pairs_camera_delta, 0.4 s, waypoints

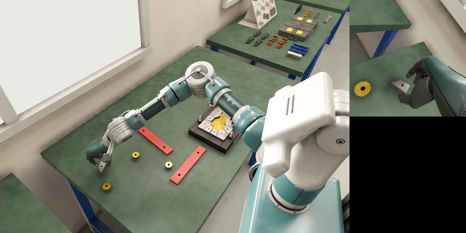R -291 184 968, -2 72 69, -99 -11 9, 23, tips 15 20 124, 15 73 125, 6 44 75, -10 40 66, -22 39 60. Base. Camera 1696, 2 -72 -69

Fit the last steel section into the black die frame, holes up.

position x=+0 y=+12 z=+12 grip=-1 thumb thumb_x=+0 thumb_y=+0 thumb_z=+0 index index_x=+0 index_y=+0 index_z=+0 middle middle_x=+0 middle_y=+0 middle_z=+0 ring ring_x=+0 ring_y=+0 ring_z=+0 little little_x=+1 little_y=+0 little_z=+0 | base forward=+0 left=+0 turn_left=+0.0
